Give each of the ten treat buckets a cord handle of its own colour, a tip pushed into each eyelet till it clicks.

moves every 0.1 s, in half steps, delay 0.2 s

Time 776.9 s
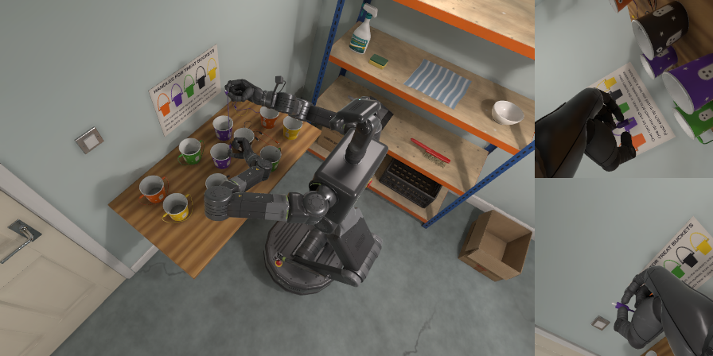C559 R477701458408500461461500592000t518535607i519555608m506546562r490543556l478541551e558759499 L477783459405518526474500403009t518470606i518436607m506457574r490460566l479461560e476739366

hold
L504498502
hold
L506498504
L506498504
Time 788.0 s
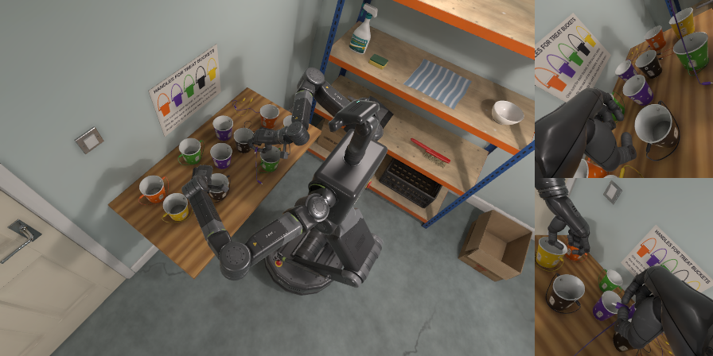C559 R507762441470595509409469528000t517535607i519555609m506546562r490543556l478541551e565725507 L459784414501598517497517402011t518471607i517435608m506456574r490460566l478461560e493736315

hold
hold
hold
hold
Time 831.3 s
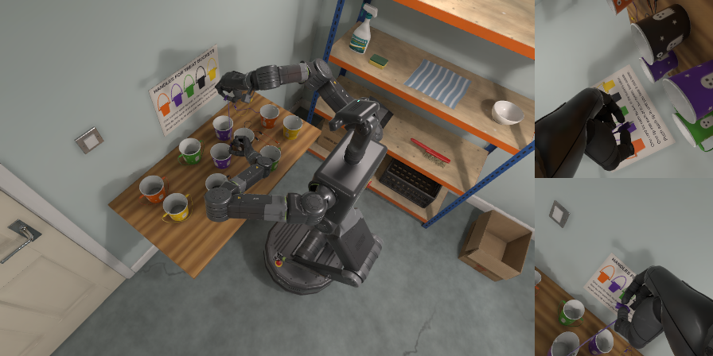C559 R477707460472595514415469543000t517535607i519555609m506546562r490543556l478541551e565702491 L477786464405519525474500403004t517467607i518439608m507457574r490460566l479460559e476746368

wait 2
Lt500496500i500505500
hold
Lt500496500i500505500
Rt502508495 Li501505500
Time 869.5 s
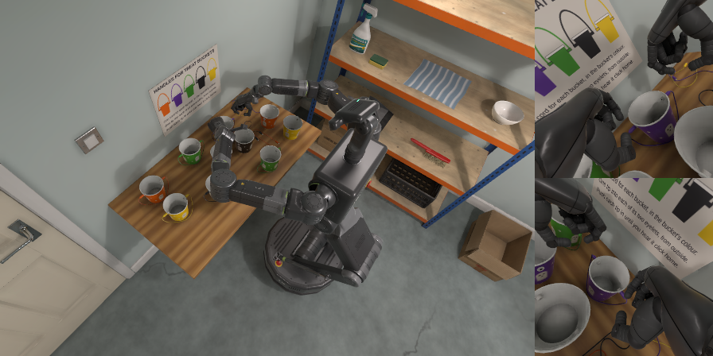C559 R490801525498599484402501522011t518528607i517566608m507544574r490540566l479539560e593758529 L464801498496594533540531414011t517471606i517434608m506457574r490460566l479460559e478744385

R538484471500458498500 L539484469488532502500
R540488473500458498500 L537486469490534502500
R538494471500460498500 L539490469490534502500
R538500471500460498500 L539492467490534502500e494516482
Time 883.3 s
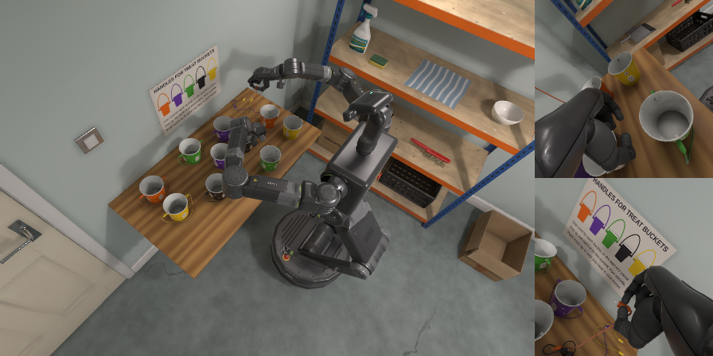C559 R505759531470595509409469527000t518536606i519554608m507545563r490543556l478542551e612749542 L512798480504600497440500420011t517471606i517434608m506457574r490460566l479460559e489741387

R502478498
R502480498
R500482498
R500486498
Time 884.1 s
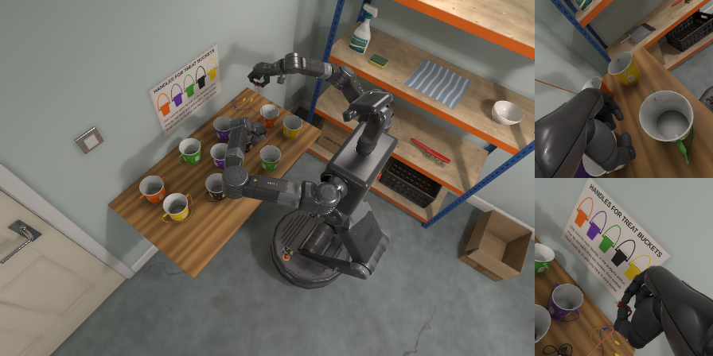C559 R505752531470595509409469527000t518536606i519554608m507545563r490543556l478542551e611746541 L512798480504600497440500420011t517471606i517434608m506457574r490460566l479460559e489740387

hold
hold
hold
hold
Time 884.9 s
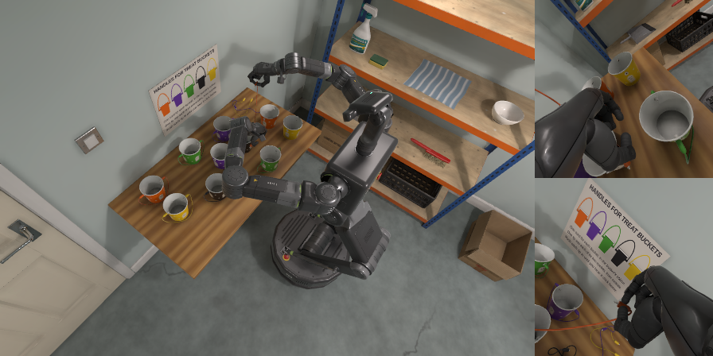C559 R505752531470595509409469527000t518536606i519554608m507545563r490543556l478542551e611745541 L512798480504600497440500420011t517471606i517434608m506457574r490460566l479460559e489740387

hold
hold
hold
hold
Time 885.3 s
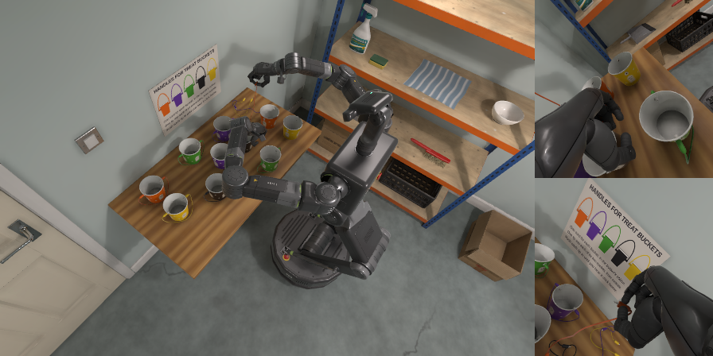C559 R505752531470595509409469527000t518536606i519554608m507545563r490543556l478542551e611745541 L512798480504600497440500420011t517471606i517434608m506457574r490460566l479460559e489740387

hold
hold
hold
hold
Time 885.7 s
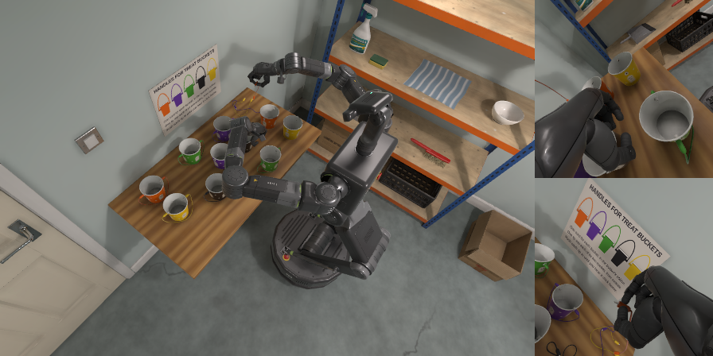C559 R505752531470595509409469527000t518536606i519554608m507545563r490543556l478542551e611745541 L512798480504600497440500420011t517471606i517434608m506457574r490460566l479460559e489740387

hold
hold
hold
hold
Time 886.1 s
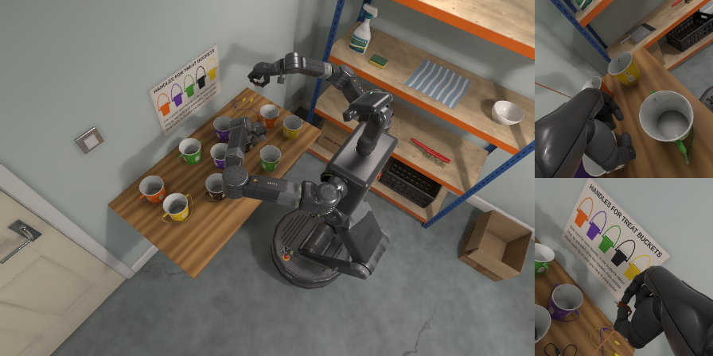C559 R505752531470595509409469527000t518536606i519554608m507545563r490543556l478542551e611745541 L512798480504600497440500420011t517471606i517434608m506457574r490460566l479460559e489740387

hold
hold
hold
hold
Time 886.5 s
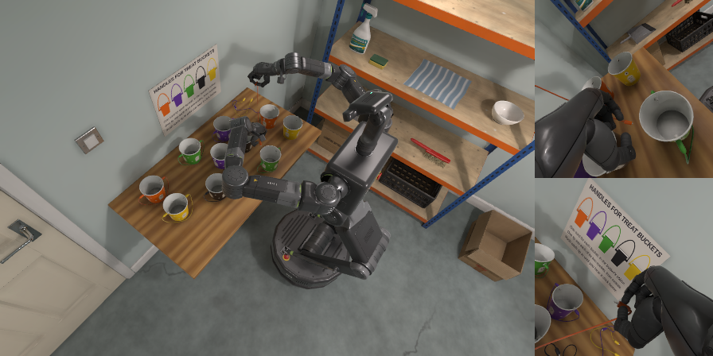C559 R505752531470595509409469527000t518536606i519554608m507545563r490543556l478542551e611745541 L512798480504600497440500420011t517471606i517434608m506457574r490460566l479460559e489740387

hold
hold
hold
hold
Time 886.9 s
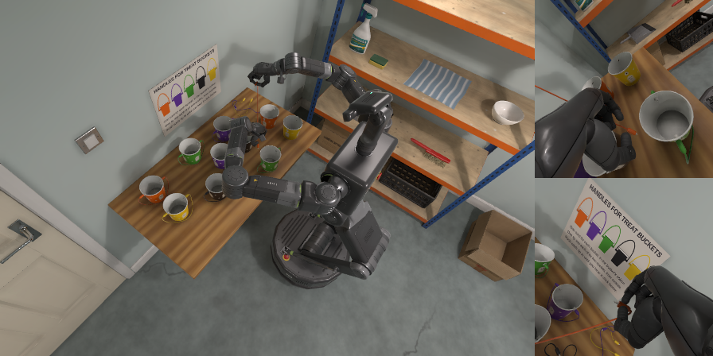C559 R505752531470595509409469527000t518536606i519554608m507545563r490543556l478542551e611745541 L512798480504600497440500420011t517471606i517434608m506457574r490460566l479460559e489740387

hold
hold
hold
hold
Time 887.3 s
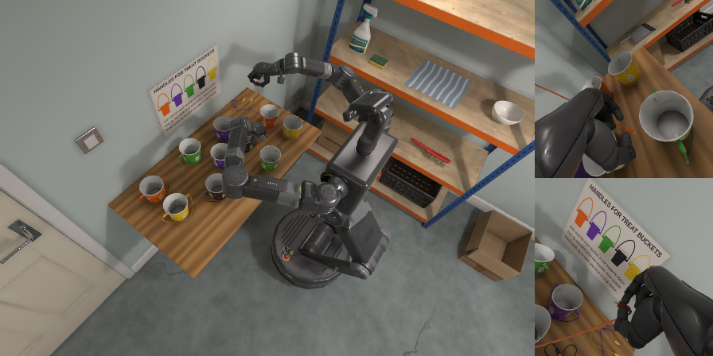C559 R505752531470595509409469527000t518536606i519554608m507545563r490543556l478542551e611745541 L512798480504600497440500420011t517471606i517434608m506457574r490460566l479460559e489740387

hold
hold
hold
hold
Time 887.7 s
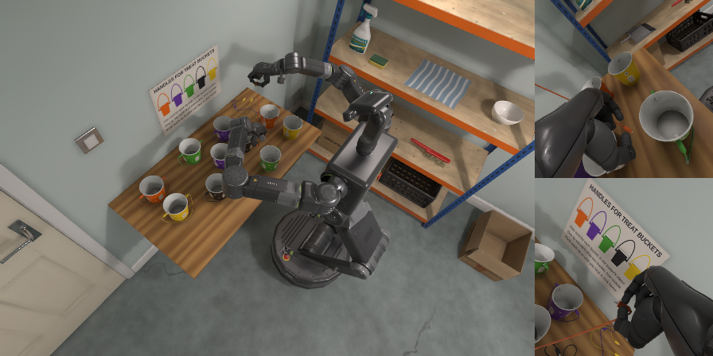C559 R505752531470595509409469527000t518536606i519554608m507545563r490543556l478542551e611745541 L512798480504600497440500420011t517471606i517434608m506457574r490460566l479460559e489740387

hold
hold
hold
Rt502513494
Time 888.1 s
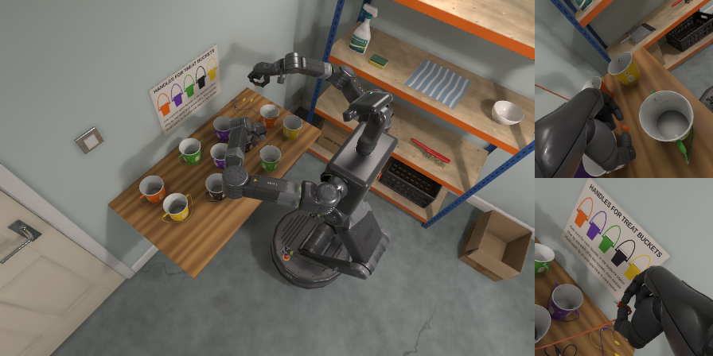C559 R505752531470595509409469527000t518536606i519554608m507545563r490543556l478542551e611745541 L512798480504600497440500420011t517471606i517434608m506457574r490460566l479460559e489740387

hold
hold
hold
hold
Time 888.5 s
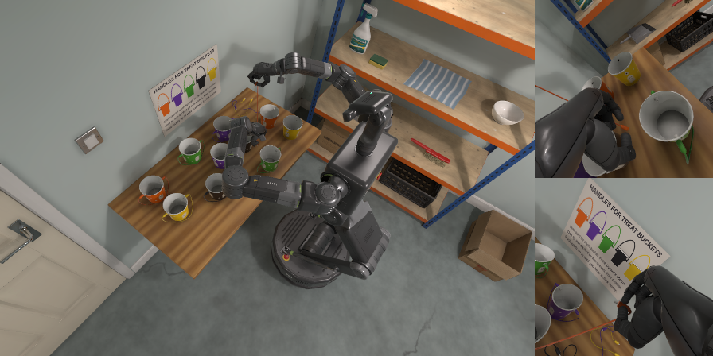C559 R505752531470595509409469527000t518536607i519554608m507545563r490543556l478542551e611745541 L512798480504600497440500420011t517471606i517434608m506457574r490460566l479460559e489740387

hold
hold
hold
hold
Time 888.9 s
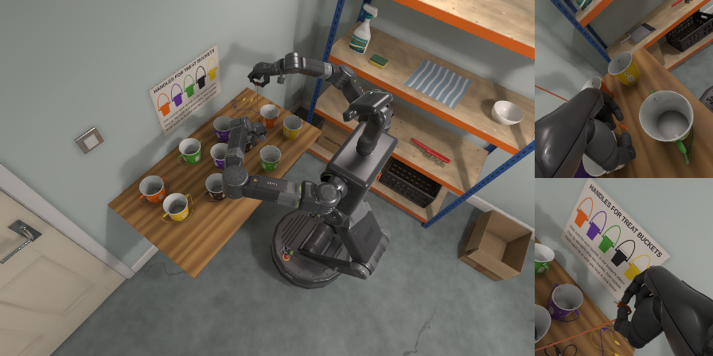C559 R505752531470595509409469527000t518536607i519554608m507545563r490543556l478542551e611745541 L512798480504600497440500420011t517471606i517434608m506457574r490460566l479460559e489740387

hold
hold
hold
hold
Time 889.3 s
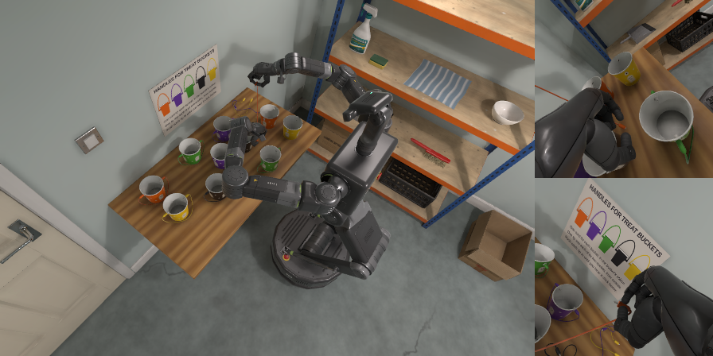C559 R505752531470595509409469527000t518536607i519554608m507545563r490543556l478542551e611745541 L512798480504600497440500420011t517471606i517434608m506457574r490460566l479460559e489740387

hold
hold
hold
hold
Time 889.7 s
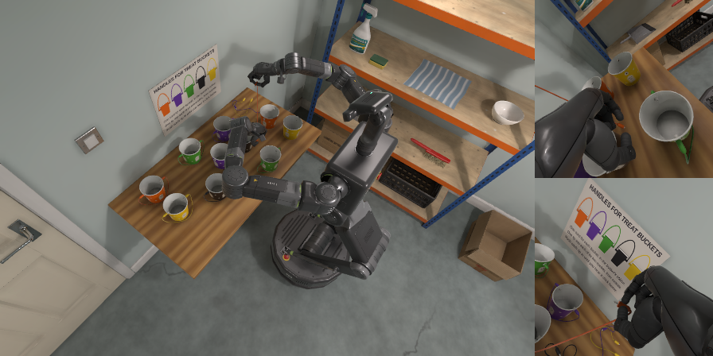C559 R505752531470595509409469527000t518536607i519554608m507545563r490543556l478542551e611745541 L512798480504600497440500420011t517471606i517434608m506457574r490460566l479460559e489740387

hold
hold
hold
hold
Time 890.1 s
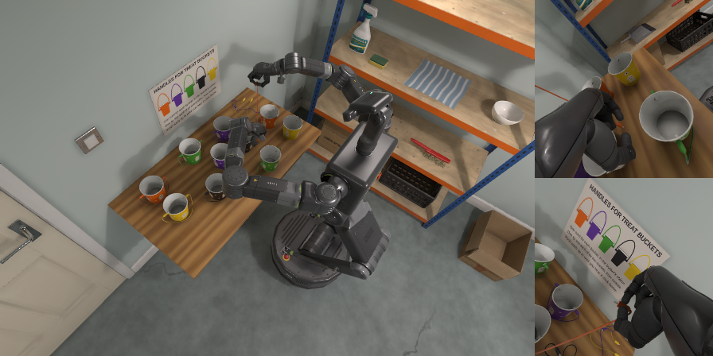C559 R505752531470595509409469527000t518536607i519554608m507545563r490543556l478542551e611745541 L512798480504600497440500420011t517471606i517434608m506457574r490460566l479460559e489740387

hold
hold
hold
hold
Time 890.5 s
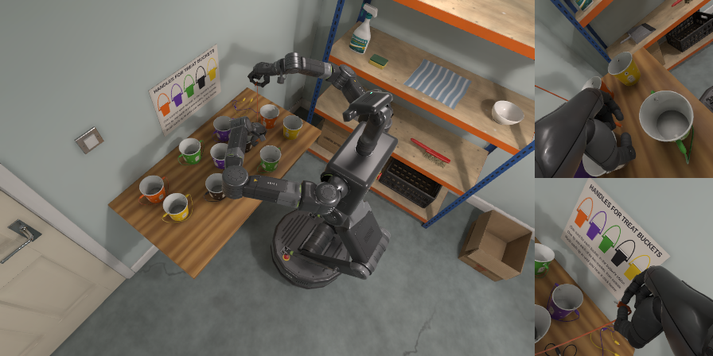C559 R505752531470595509409469527000t518536607i519554608m507545563r490543556l478542551e611745541 L512798480504600497440500420011t517471606i517434608m506457574r490460566l479460559e489740387

hold
hold
hold
hold
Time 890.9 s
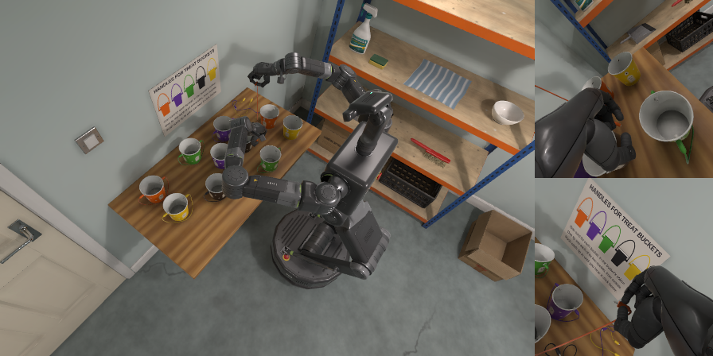C559 R505752531470595509409469527000t518536607i519554608m507545563r490543556l478542551e611745541 L512798480504600497440500420011t517471606i517434608m506457574r490460566l479460559e489740387

hold
hold
hold
hold
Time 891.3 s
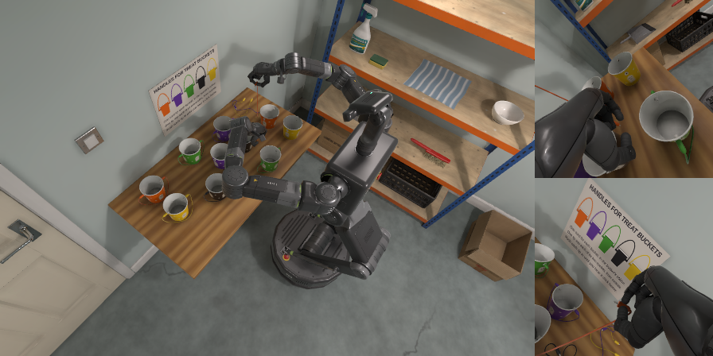C559 R505752531470595509409469527000t518536607i519554608m507545563r490543556l478542551e611745541 L512798480504600497440500420011t517471606i517434608m506457574r490460566l479460559e489740387

hold
hold
hold
hold
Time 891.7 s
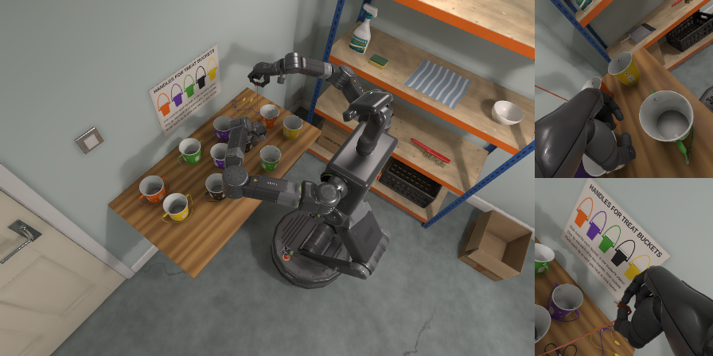C559 R505752531470595509409469527000t518536607i519554608m507545563r490543556l478542551e611745541 L512798480504600497440500420011t517471606i517434608m506457574r490460566l479460559e489740387

hold
hold
hold
hold
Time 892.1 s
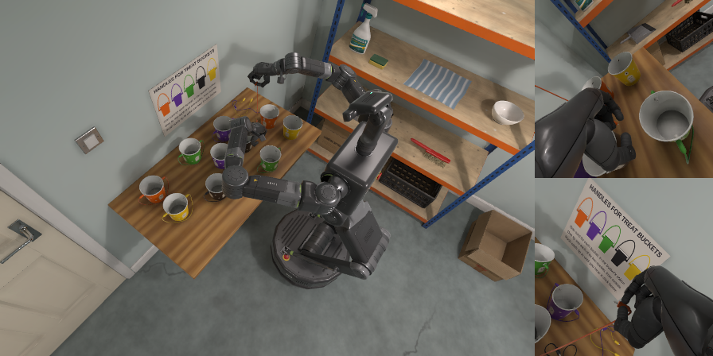C559 R505752531470595509409469527000t518536607i519554608m507545563r490543556l478542551e611745541 L512798480504600497440500420011t517471606i517434608m506457574r490460566l479460559e489740387

hold
hold
hold
hold
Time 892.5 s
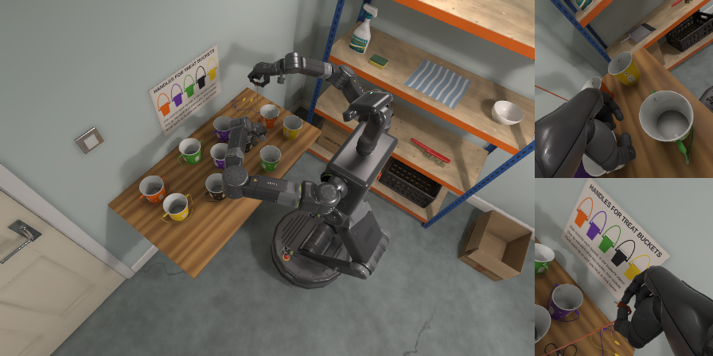C559 R505752531470595509409469527000t518536607i519554608m507545563r490543556l478542551e611745541 L512798480504600497440500420011t517471606i517434608m506457574r490460566l479460559e489740387

Ri504485489
hold
hold
hold
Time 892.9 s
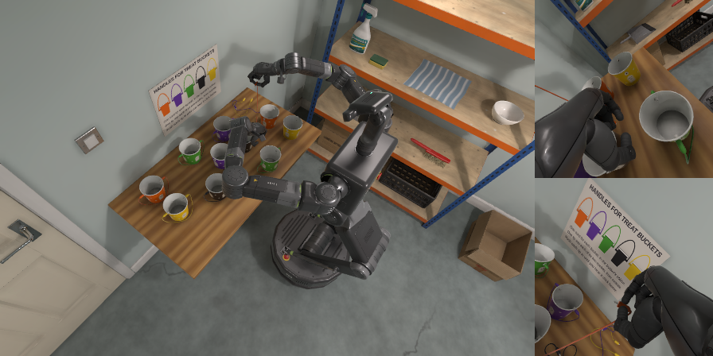C559 R505752531470595509409469527000t518535607i519554608m507545563r490543556l478542551e611745541 L512798480504600497440500420011t517471606i517434608m506457574r490460566l479460559e489740387

hold
hold
hold
hold
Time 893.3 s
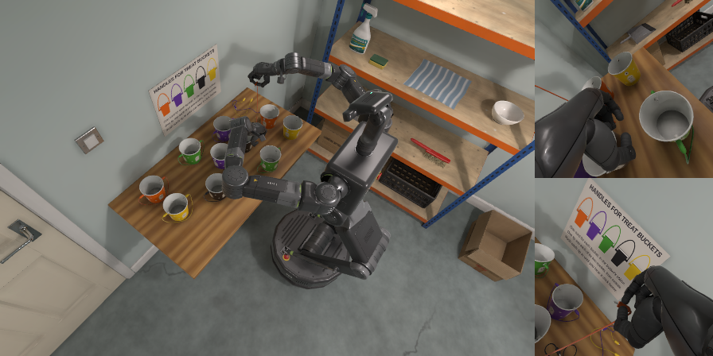C559 R505752531470595509409469527000t518535607i519554608m507545563r490543556l478542551e611745541 L512798480504600497440500420011t517471606i517434608m506457574r490460566l479460559e489740387

hold
hold
hold
hold
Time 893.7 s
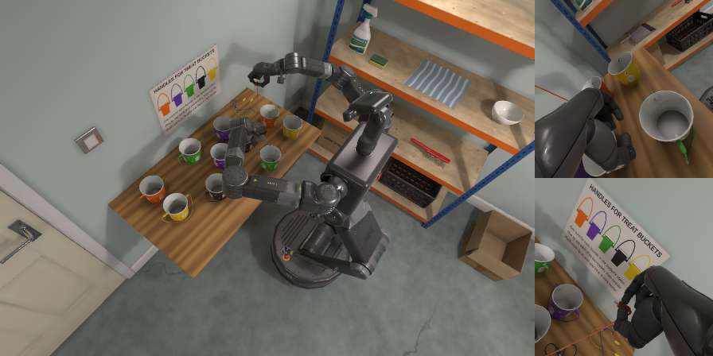C559 R505752531470595509409469527000t518535607i519554608m507545563r490543556l478542551e611745541 L512798480504600497440500420011t517471606i517434608m506457574r490460566l479460559e489740387

hold
hold
hold
hold
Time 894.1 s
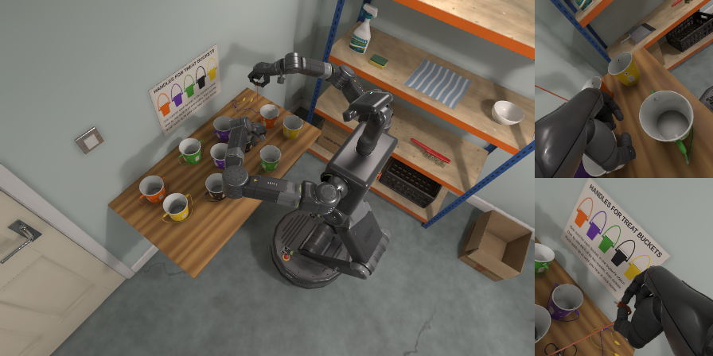C559 R505752531470595509409469527000t518535607i519554608m507545563r490543556l478542551e611745541 L512798480504600497440500420011t517471606i517434608m506457574r490460566l479460559e489740387

hold
hold
hold
hold
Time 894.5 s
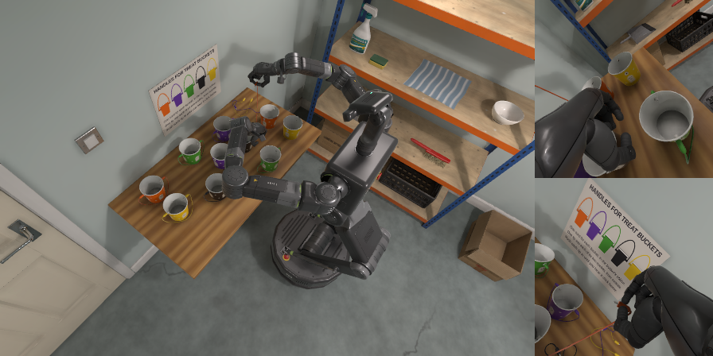C559 R505752531470595509409469527000t518535607i519554608m507545563r490543556l478542551e611745541 L512798480504600497440500420011t517471606i517434608m506457574r490460566l479460559e489740387

hold
hold
hold
hold
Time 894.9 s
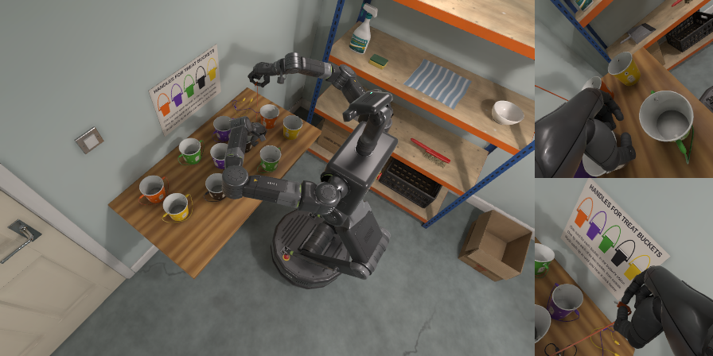C559 R505752531470595509409469527000t518535607i519554608m507545563r490543556l478542551e611745541 L512798480504600497440500420011t517471606i517434608m506457574r490460566l479460559e489740387

hold
hold
hold
hold
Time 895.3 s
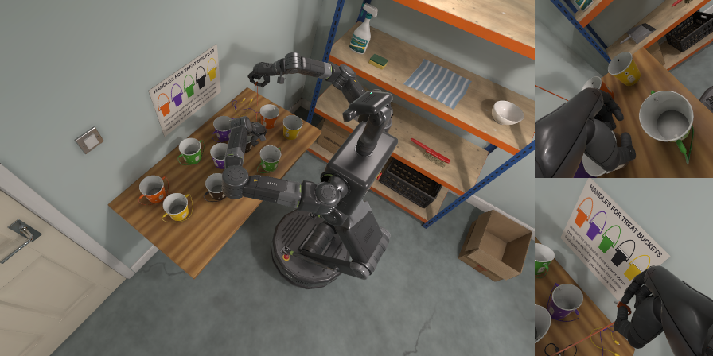C559 R505752531470595509409469527000t518535607i519554608m507545563r490543556l478542551e611745541 L512798480504600497440500420011t517471606i517434608m506457574r490460566l479460559e489740387

hold
hold
hold
hold
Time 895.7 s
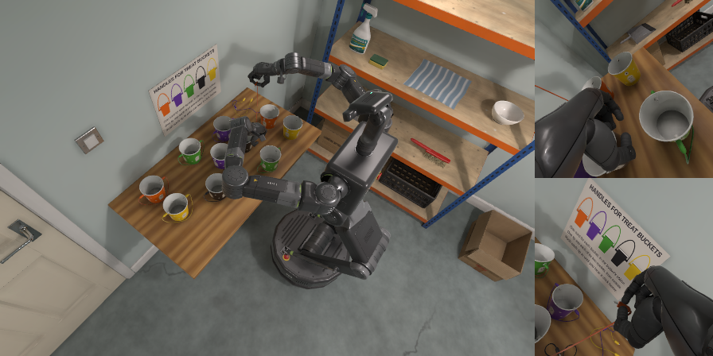C559 R505752531470595509409469527000t518535607i519554608m507545563r490543556l478542551e611745541 L512798480504600497440500420011t517471606i517434608m506457574r490460566l479460559e489740387

hold
hold
hold
hold
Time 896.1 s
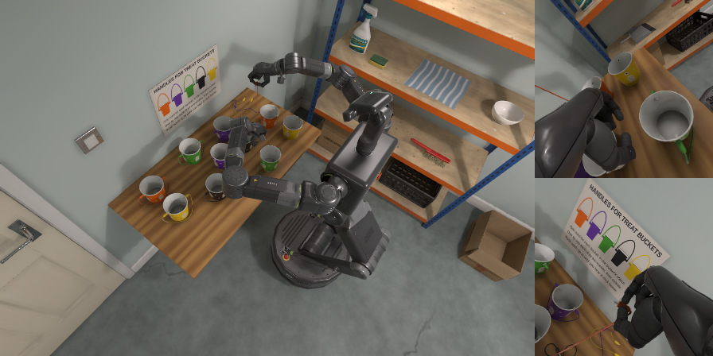C559 R505752531470595509409469527000t518535607i519554608m507545563r490543556l478542551e611745541 L512798480504600497440500420011t517471606i517434608m506457574r490460566l479460559e489740387

hold
hold
hold
hold
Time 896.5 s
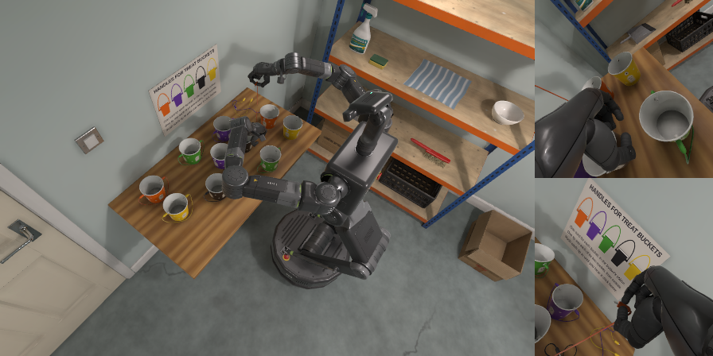C559 R505752531470595509409469527000t518535607i519554608m507545563r490543556l478542551e611745541 L512798480504600497440500420011t517471606i517434608m506457574r490460566l479460559e489740387

hold
hold
hold
hold
